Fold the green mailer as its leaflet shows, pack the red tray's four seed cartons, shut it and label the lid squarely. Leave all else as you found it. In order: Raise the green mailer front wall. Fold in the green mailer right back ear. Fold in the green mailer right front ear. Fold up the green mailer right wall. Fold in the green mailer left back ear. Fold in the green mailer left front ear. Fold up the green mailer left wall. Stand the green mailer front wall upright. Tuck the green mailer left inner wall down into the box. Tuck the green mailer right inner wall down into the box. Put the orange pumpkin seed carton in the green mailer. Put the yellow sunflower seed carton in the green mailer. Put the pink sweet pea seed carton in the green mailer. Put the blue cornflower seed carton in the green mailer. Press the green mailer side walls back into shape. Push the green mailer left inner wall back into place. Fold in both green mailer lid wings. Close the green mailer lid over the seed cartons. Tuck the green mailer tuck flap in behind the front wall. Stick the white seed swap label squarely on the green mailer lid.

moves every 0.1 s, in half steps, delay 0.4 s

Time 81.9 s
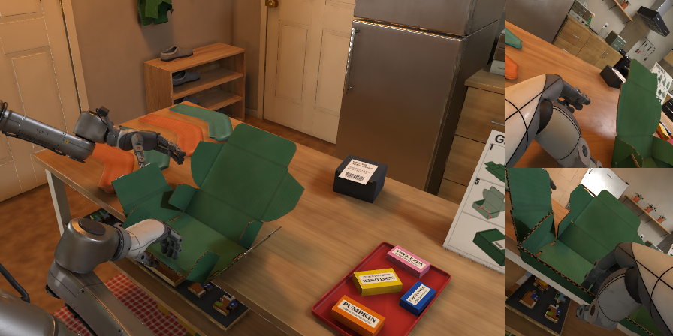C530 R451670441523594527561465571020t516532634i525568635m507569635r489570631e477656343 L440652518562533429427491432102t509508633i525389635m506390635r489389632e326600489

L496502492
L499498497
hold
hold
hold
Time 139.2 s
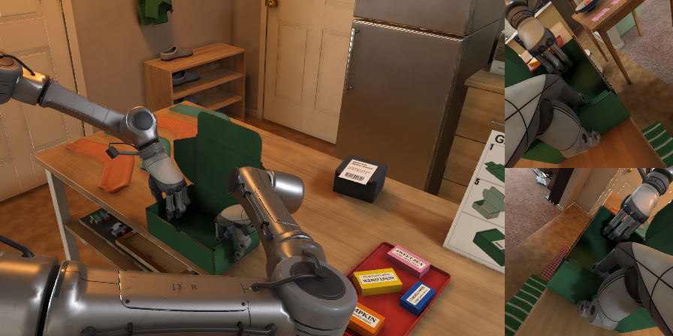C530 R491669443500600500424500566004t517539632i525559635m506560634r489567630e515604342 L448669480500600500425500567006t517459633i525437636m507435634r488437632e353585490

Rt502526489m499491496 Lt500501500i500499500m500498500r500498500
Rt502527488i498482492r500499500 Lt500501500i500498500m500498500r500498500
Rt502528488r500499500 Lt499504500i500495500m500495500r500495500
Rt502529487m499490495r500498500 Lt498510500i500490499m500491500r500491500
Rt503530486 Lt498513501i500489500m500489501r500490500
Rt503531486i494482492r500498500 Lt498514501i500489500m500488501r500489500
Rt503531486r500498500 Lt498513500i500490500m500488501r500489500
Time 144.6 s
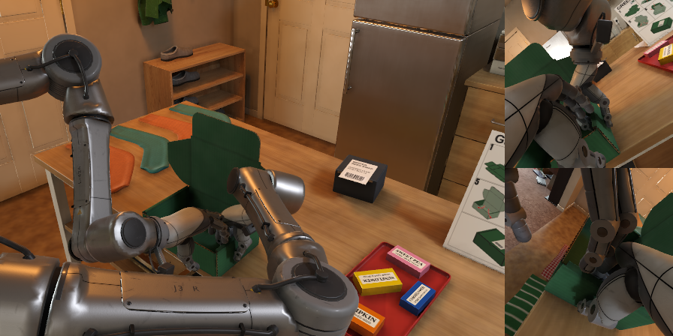C530 R491669443500600500424500566003t517539633i525557635m508559635r489561630e515604342 L479653426528591532441542431063t512489634i525410636m506409636r488409632e412568454

Rt505531485i493481490 L505520491500492500500
Rt505532485 L503522492500492500500
Rt505532485i495481491m498488493 L499520496
Rt505532485i498482491 L498516499
Rt505532485 L497520501
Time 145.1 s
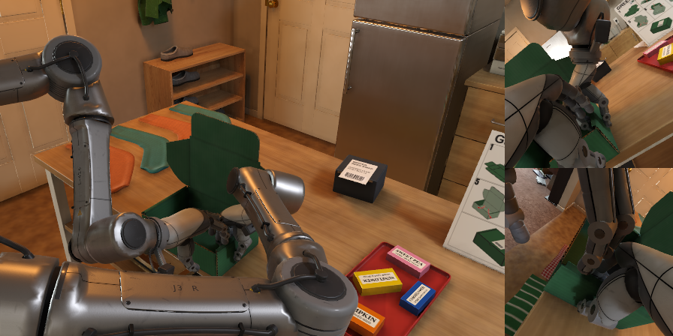C530 R491669443500600500425500566003t517538633i528556635m508559635r489561630e515604342 L479654426527591532442542431063t512489634i525410636m506409636r488409632e413569454

Rt505532485 L497524501
Rt505532485i502484493r500498500 L497528501m501503502e493528508
Rt505532485 L499528504m501505503
Rt505532485i501483493 Lm501507503
Rt505532485i497482491r500497499 Lm501508504
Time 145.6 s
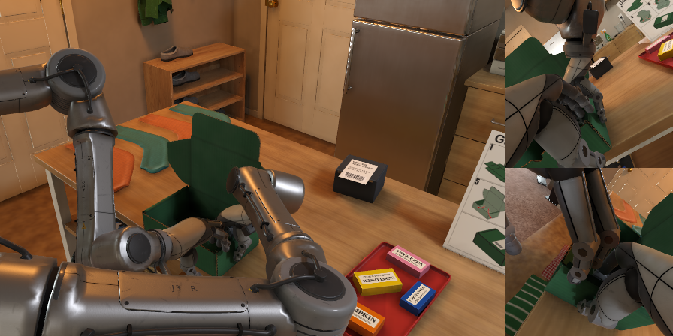C530 R491669442500600500424500565003t517538633i520557635m508558634r489561630e515604343 L480658425527590534445544429064t512489634i525410636m506407634r488409632e415574451

Rt505532485m497487493r500496499 Lm501509504
Rt504529487i497483492m497488493 Lm501510504
Rt503522492i495487495m498490495r500498499 Lm501510504
Rt503517494i496490496m499492496 Lm501511504
Rt503514496i498492497m500493497r500499500
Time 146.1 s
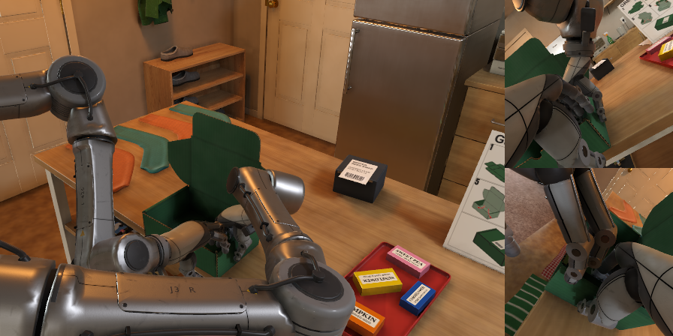C530 R491669443500600500424500565003t517538633i524557635m508559634r489561631e515604343 L480659424528589537446546430065t512489634i525410636m506405633r488409632e415577451

Rt503512496i499494497 L500526506m500512503
Rt503510497m500495497 L500528506
Rt503509497i499495498 Lm500512502
Rt503508498i499496499m499496498 Lm501512502
Rt502508498 Lm501513502
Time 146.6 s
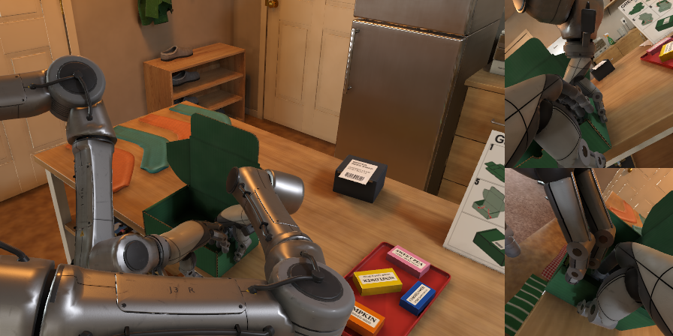C530 R491669443500600500424500565005t516537633i525557635m506559635r489560631e515604343 L480659424529588537446547430065t512489634i525410636m507406635r488409632e415577451

Rt502507498
Rt502508498m500497498 Lm500514502
Rt503511497m500496498
Rt504522492i499490496m500494497r500498499 Lm500515501
Rt505533485i497484492m500490495r500496498 Lm500515501
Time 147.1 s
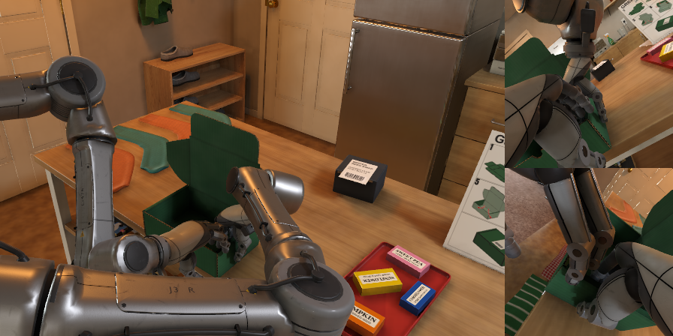C530 R491669442500600500424500565006t516536634i524557635m506559635r489560632e515604343 L480659424529588537446547430065t512489634i525410636m507407635r488409632e415577451

Rt505534484i497483492
Rt505534484i497482492m499489495 L499528504m500515501
Rt505534484i500483492m499489494 Lm500516501
Rt505534484i497482491
Rt505532486m500490495 L499524504t500502500i500497500m500514501r500497500
Rt505529488i494485493m499491495r500498499 L494492504t499506500i500494500m500509502r500493500
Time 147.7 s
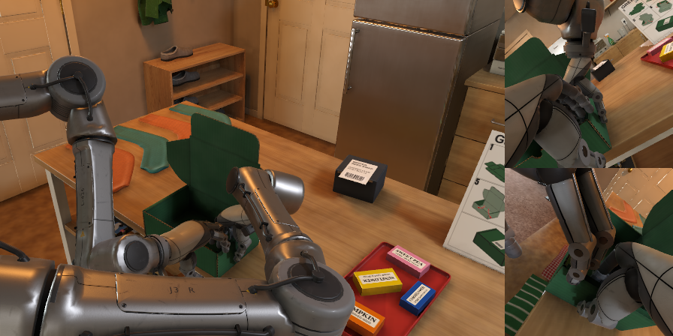C530 R491669442500600500424500565004t516537633i521557635m507558634r489560631e515604343 L480659425529588537446547430064t512489634i525410636m507407635r488409632e415577451

Rt504526489i502488495 L487456508489502509500e479452531
Rt504525490i503489496m499492496 L469434529489508509500m499506500e456426553
Rt504524491 L448426554488514511500m500493499e427414576
Rt503523491m500492496 L435440573485518512500m500489498e398422592
Rt503522492r500498500 L431448584485520514500m500489498e380426592
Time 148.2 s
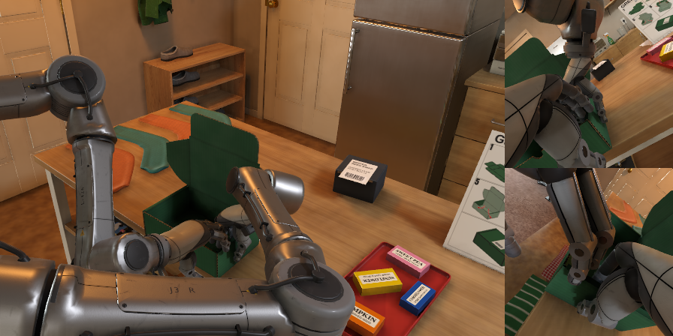C530 R491669443500600500424500565004t516537633i519556635m506558634r489559631e515604343 L480658425528589536445546430067t512491634i525407636m507409637r488406632e415576452

Rt503521492 L430454586485520514500e368434581
Rt503521492 L430456586487522514500e356438573
R501498503500502500500 L426466585485526512500e342452564
R504500506 L426476587484532509500e336464551
R505500510500504500500 L428488585485534507500
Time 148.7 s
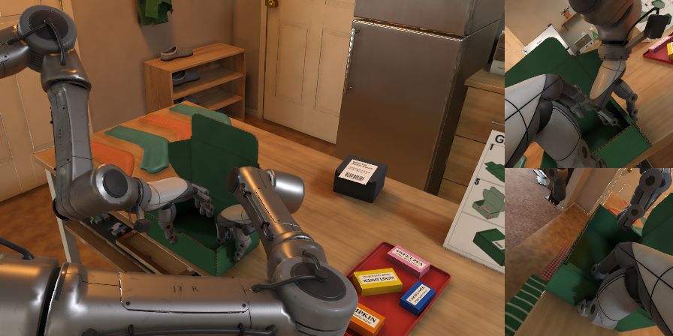C530 R491669443500600500424500565004t516537633i525557635m506558635r489560631e515604343 L467643439523595523433532433074t511495634i525404636m507406636r488402632e394557470

R507498511 L432494580485536507500
R507500509501504498500t503521493i498490496r500497499 L433500576485536506500
R507500509501504498500 L437502573485536506500
L441504573487536506500
Rt503522492 L449504573487536506500
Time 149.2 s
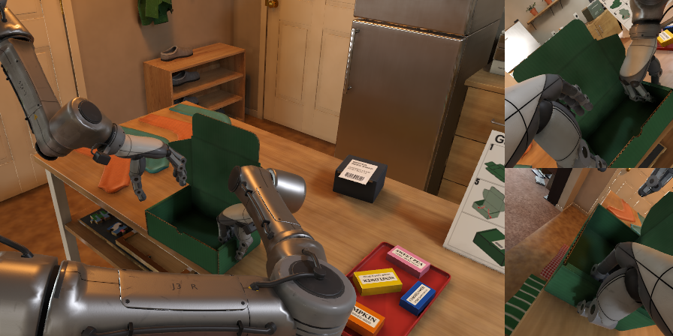C530 R492669444500600500425500567004t516537633i525557635m506558635r489560632e514604343 L449636460516598506415517450075t511495634i525404636m506403635r488402632e354545486

Rt503522491m500493496 L464508574489536507500
L477512572491536507500
L488514572495536509500e570478493
Rt503521492m499492496 L494514568495534509500e570504501
L496510543497522508500e547514504
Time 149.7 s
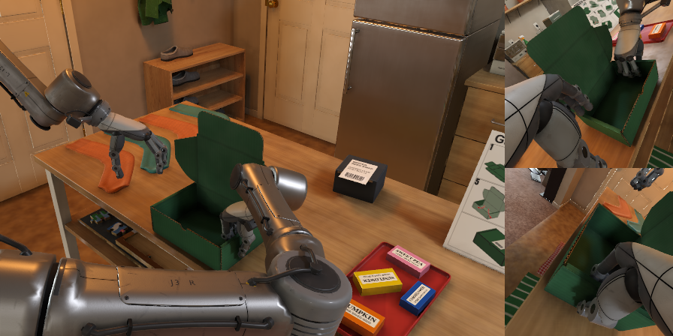C530 R493669446500600500427500568004t516537634i525557635m506558635r489560632e514604345 L433637479510599490402508479075t511495634i525404636m506403635r488402632e330541486

L497504516499508504500
hold
hold
hold
hold
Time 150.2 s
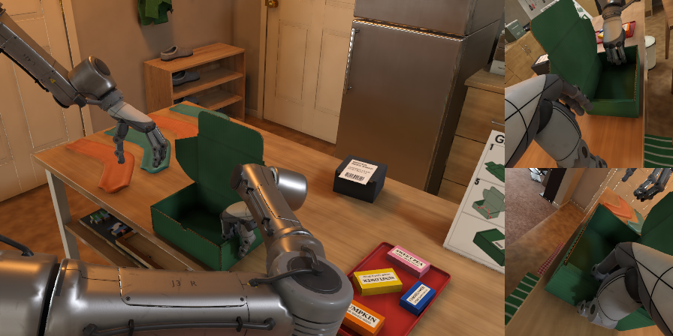C530 R493669446500600500427500568004t516537633i525557635m506558635r489560632e514604345 L429640496499598483400501508075t511495634i525404636m506403635r488402632e341537484

hold
R501500498
L501498496
hold
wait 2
B502500500
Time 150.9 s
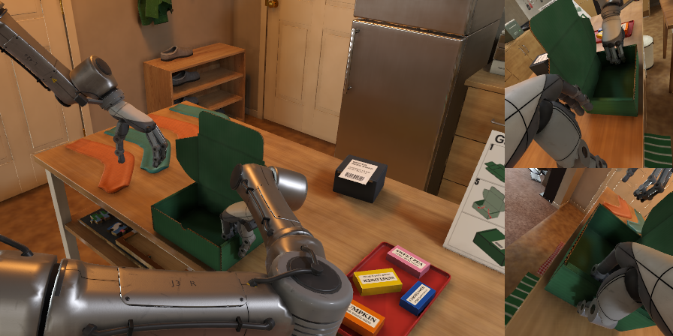C530 R493669446500600500427500568004t516537633i525557635m506559635r489560632e514604345 L429640497499598482400500509075t511495634i525404636m506403635r488402632e341537484

B508500500
Rt503521492r500496498 B517500500
Rt503521492 B527500500
Rt503521492 B536500500
Rt503521493r500497499 B542500500
Rt503520493 B545500499
